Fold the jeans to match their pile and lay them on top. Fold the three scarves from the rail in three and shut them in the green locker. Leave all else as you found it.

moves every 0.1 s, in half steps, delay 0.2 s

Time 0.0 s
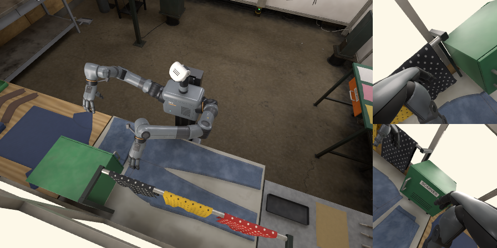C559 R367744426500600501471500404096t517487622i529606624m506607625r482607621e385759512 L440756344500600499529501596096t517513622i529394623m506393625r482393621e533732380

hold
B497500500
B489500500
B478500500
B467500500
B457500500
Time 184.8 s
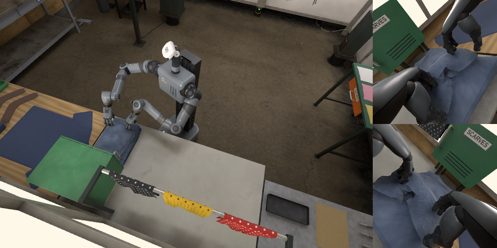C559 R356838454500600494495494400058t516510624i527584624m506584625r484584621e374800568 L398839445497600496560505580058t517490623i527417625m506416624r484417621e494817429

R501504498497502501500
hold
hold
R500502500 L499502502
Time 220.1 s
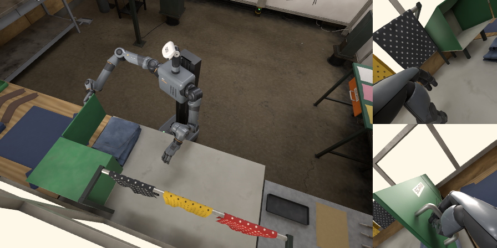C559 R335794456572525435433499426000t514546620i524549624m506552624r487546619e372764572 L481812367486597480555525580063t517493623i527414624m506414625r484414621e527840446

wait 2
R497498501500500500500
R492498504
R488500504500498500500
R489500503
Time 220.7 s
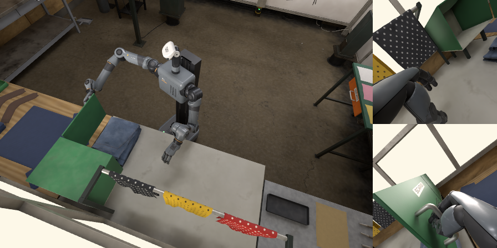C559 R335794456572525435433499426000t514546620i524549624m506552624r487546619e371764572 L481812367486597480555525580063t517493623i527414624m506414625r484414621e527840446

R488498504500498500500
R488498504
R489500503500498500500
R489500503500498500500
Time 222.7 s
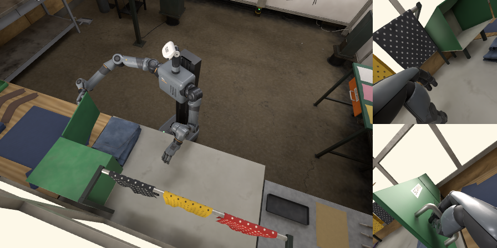C559 R323794458577525442440500420000t514546620i524549624m506552624r487546619e368769559 L481812367486597480555525580063t517493623i527414624m506414625r484414621e527840446

R489500503
R487500502500498500500
R487500502
R489498503500498500500
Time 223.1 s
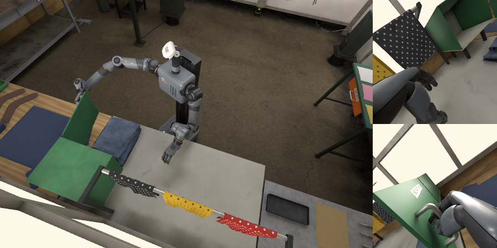C559 R321794458578525443441500419000t514546620i524549624m506552624r487546619e368771555 L481812367486597480555525580063t517493623i527414624m506414625r484414621e527840446

R489500503
R487500502500498500500
R487500502
R489500503498498499500
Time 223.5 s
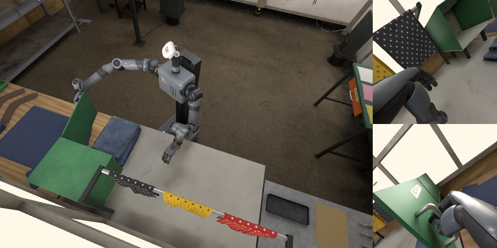C559 R318794458579525444443500418000t514546620i524549624m506552624r487546619e368773551 L481812367486597480555525580063t517493623i527414624m506414625r484414621e527840446

R492498504
R495500503500500500500
hold
hold
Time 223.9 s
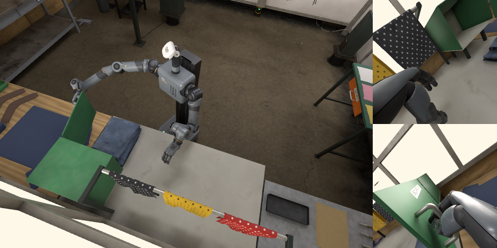C559 R315794458580524446444499417000t514546620i524549624m506552624r487546619e368776545 L481812367486597480555525580063t517493623i527414624m506414625r484414621e527840446

R497498501t508528484 L494496504497500501500t500502500i500498500m500498500r500498500
R496498501t506517492i499491495m500497497r499506501 L487494508497502503500t500505500i500495500m500495500r500495500
R496498501t503492501i501512501m500509500r499514502 L479494514494504504500
R496500499t501475504i502523501m500515501r498525502 L473492517494504506500
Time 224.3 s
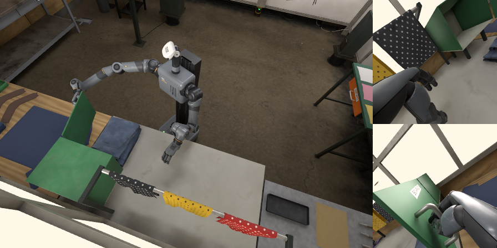C559 R315794458580524446444499417000t514546620i524549624m506552624r487546619e368776544 L481812368486597479555525580063t517493623i527414624m506413625r484413621e527840446

R497500497t501473503i502519501m500519501r498519501 L472492516493504508500
R497500497t501479502i501516500 L472492516491504508500
R497498497r499507500 L472492516491504508500
R497498495m500503500 L473490517493504508500
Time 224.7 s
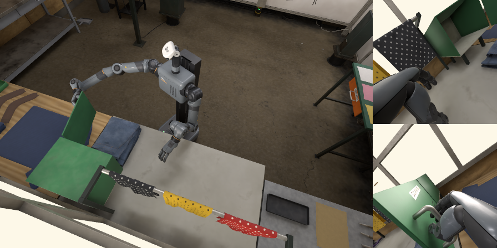C559 R314794458580524446444499417021t516529623i525567625m506566624r486567621e368778542 L475810371481595475556532577072t517497623i528409625m506409625r483409621e525841449

R497500497 L473490517493504508500
R497502497r500501500 L472492516493506508500
R494502498 L470492515494506506500
R497498497 L472492516491504508500e507502511
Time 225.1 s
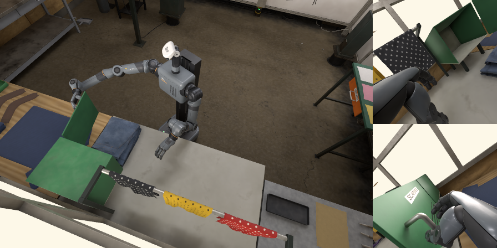C559 R313793457580524446444499417038t517519623i526574624m506574624r485574621e369780539 L468808374474592470556540573072t517497623i528409625m506409625r483409621e524843452

R500498494501498498500e504494482 L472492516491504508500e513502511
R497496497500500500500e498476493 L473492517493504508500e515502505
R483492507500506500500e498472499 L473492517493504508500e511502506
R472490516500512500500e495466509 L472492516491504508500
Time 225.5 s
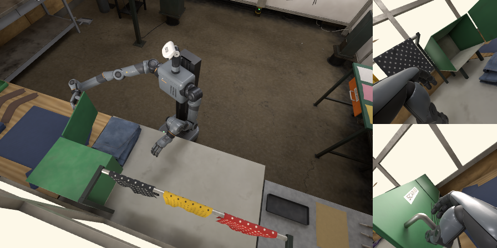C559 R313794456581524446445500417038t517519623i526574624m506574624r485574621e370782533 L462806377468588465556547568072t517497623i528409625m506409625r483409621e525844455

R460488527502518501500e491462527 L470490515491504508500
R454490537502522501500e491452547 L471492518494506506500
R471494543500522500500e491428573 L472492516494506506500e507502504
R492498544500522500500e497422594 L472490516493504508500e512502502
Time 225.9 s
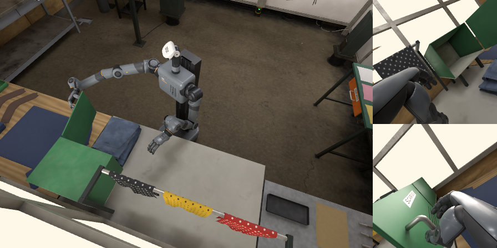C559 R307792459576524440438500422038t517519623i526574624m506574624r485574621e369775535 L455804380462584461555554563072t517497623i528409625m506409625r483409621e526845457

R508500551502520501500e505440605 L473492517493504508500e513502500
R513500561502518501500e514460610 L473492517491504508500e508502503
R516504566500518500500e521478608 L472492516491504508500
R517506569500518500500t500497500i500504500m500504500r500504500e528482600 L472492516493504508500
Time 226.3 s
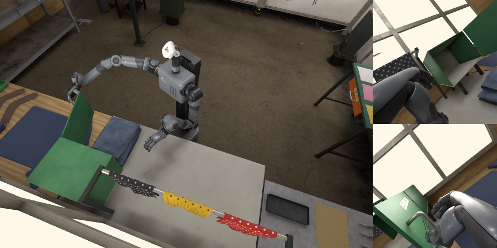C559 R303791469565525428425500433038t517519623i526574624m506574624r485574621e369761555 L448802384456580459555560558072t517497623i528409625m506409625r483409621e527845458

R517504563500518500500t500491500i501509500m500509500r499509500 L472492516493504508500
R520500555500518500500t500486500i501514500m500514500r499514500 L472492514491506508500
R525498546502514501500t500486500i501514500m500514500r499514500 L472492514492506506500e507498498
R529498539502512501500 L472492514494504506500e516496489
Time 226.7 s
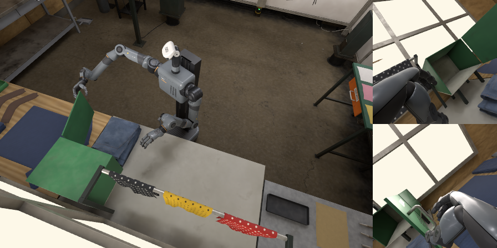C559 R306792483553525419416500445045t517516623i526577624m506577624r485577621e375756577 L442800388450574455553567553072t517497623i528409625m506409625r483409621e526846460

R537496535502512501500 L472492514493504508500e508500496
R544494531504512501500 L472492516493504508500e496504507
R553492526504512501500 L472492516491504508500e491504510
R560492522502510501500 L472492516491504508500e491504508
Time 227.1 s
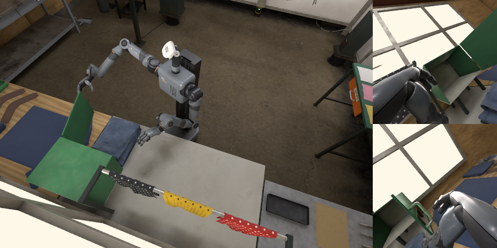C559 R313791492544526414411500455071t516503623i528591624m506591624r483591621e383754591 L435798391445569453551572547072t517497623i528409625m506409625r483409621e528845459

R566490517501510503500 L472492514493504508500e498500499
R569488514501512503500 L472492514493506508500e506496489
R566488509502510501500 L477494513494504506500e503498492
R559490505502508501500 L479496512494504504500e495500503
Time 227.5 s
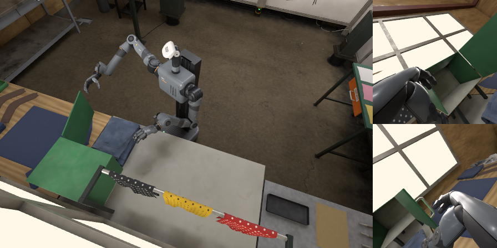C559 R325790497535528411407500463072t516502623i528591624m506591624r483591621e396754605 L428796394440563451548578541072t517497623i528409625m506409625r483409621e526846460

R544494502 L484494510494504504500e492500506
R530496499500502500500 L487496506497502503500e494502504
R515498499
hold
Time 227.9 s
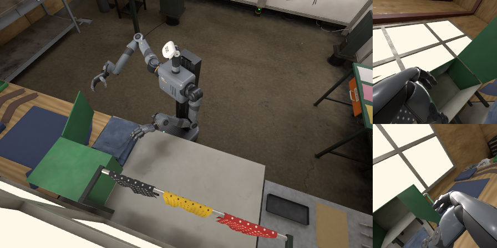C559 R338788499529529409405500470072t516502623i528591624m506591624r483591621e407756613 L424795397436558450546582535072t517497623i528409625m506409625r483409621e526845460

hold
hold
hold
B500500503
B500500510
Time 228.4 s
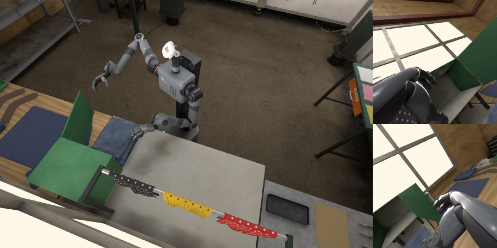C559 R340787498529529409405500470072t516502623i528591624m506591624r483591621e408757614 L423795397435557450545582535072t517497623i528409625m506409625r483409621e525846460

B500500518
B500500525
R501500496 B500500530
L503500499 B500500536
